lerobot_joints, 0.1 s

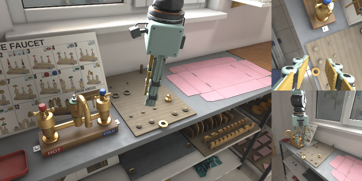R joints -31 40 131 4 5 -35, 540 305 933, 6 4 -100, 88 -47 3, 44. Torso joints 231. Camera 109 617 1303, 71 -42 -56, -48 -87 5
{"j1.pos": -30.7, "j2.pos": 40.1, "j3.pos": 130.8, "j4.pos": 4.3, "j5.pos": 5.1, "j6.pos": -35.4, "grip.pos": 25, "t1.pos": 230.9}

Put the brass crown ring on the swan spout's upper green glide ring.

{"j1.pos": -28.4, "j2.pos": 43.1, "j3.pos": 133.1, "j4.pos": 1.0, "j5.pos": 1.6, "j6.pos": -33.7, "grip.pos": 25, "t1.pos": 230.8}
